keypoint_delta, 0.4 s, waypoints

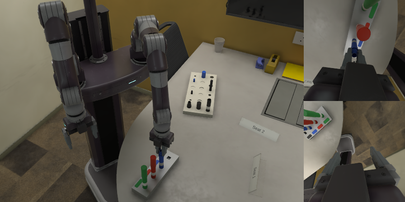R -283 866 776, 0 100 0, -84 0 -54, 94. L 27 1039 854, -1 100 0, -87 -1 48, 18. Base. Camera 1184, -1 65 76, 100 1 0

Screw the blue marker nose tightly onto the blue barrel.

R501500501500500499500500499 L500503501532499500473499498 B500500500
